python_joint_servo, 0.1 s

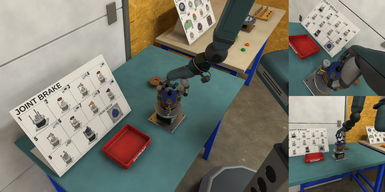R joints -72 43 128 -31 11, 186 465 177, -9 10 -99, 45 89 5, 23, tips 16 20 107, 16 74 107, 6 43 74. Torso joints 811. Base. Camera -464 642 790, 73 -7 -69, -10 -100 0
arm.servo_j([-1.262, 0.745, 2.230, -0.537, 0.197])
arm.gripper.move(0.023)
arm.move_thumb(0.016, 0.020, 0.107)
arm.move_index(0.016, 0.074, 0.107)
arm.move_middle(0.006, 0.043, 0.074)
torso.move(0.811)
base.move(0.000, 0.000, 0.000)

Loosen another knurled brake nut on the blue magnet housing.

arm.servo_j([-1.282, 0.756, 2.218, -0.539, 0.359])
arm.gripper.move(0.024)
arm.move_thumb(0.017, 0.020, 0.107)
